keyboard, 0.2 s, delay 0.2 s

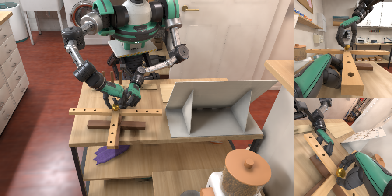R -117 631 775, 0 100 1, 94 0 35, 27, tips 15 25 125, 24 67 125, 6 68 126, -10 40 66, -22 39 60. L -104 721 876, -55 63 -55, -33 44 83, 5, tips 16 -37 124, 24 -57 126, 6 -57 125, -10 -40 66, -22 -39 60. Base. Camera 757, 2 61 80, 100 -3 0

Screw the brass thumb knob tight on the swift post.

R> d1 e22 x18 thumb 2 9 -4 index 0 -4 0 middle -1 -4 -1 ring 0 0 -1 little 0 0 -1 L> z12
